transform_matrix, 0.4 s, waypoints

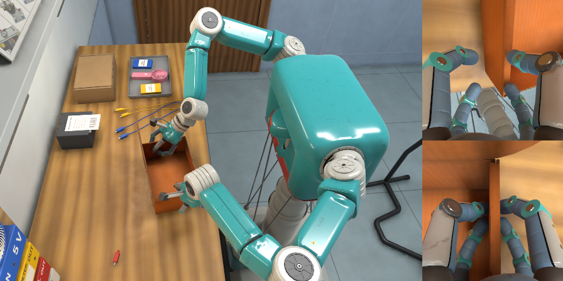R 542 -53 39, 64 9 -76, -42 -78 -45, 15, tips 0 -13 121, 15 0 122, 0 15 122, -14 0 119. L 442 184 82, 12 -37 -92, 78 -54 32, 46, tips 0 30 123, 29 0 123, 0 -29 123, -30 0 122. Base. Camera 474 725 958, -11 -65 -75, -99 12 3
right matrix: 0.638 -0.425 0.642 0.542 -0.614 -0.784 0.092 -0.053 0.464 -0.453 -0.761 0.039; gripper: 0.015; thumb: 0.000 -0.013 0.121; index: 0.015 0.000 0.122; middle: 0.000 0.015 0.122; ring: -0.014 0.000 0.119
left matrix: 0.611 0.782 0.120 0.442 0.759 -0.536 -0.368 0.184 -0.224 0.316 -0.922 0.082; gripper: 0.046; thumb: 0.000 0.030 0.123; index: 0.029 0.000 0.123; middle: 0.000 -0.029 0.123; ring: -0.030 0.000 0.122
base: 0.000 0.000 0.000

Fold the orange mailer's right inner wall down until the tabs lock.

right matrix: 0.644 -0.416 0.642 0.542 -0.612 -0.784 0.105 -0.050 0.460 -0.460 -0.759 0.037; gripper: 0.000; thumb: 0.000 -0.009 0.119; index: 0.002 0.000 0.115; middle: 0.002 0.002 0.115; ring: -0.014 0.001 0.120
left matrix: 0.611 0.783 0.121 0.441 0.767 -0.546 -0.337 0.185 -0.198 0.298 -0.934 0.065; index: 0.030 0.000 0.123; middle: 0.000 -0.030 0.123; ring: -0.035 0.000 0.127
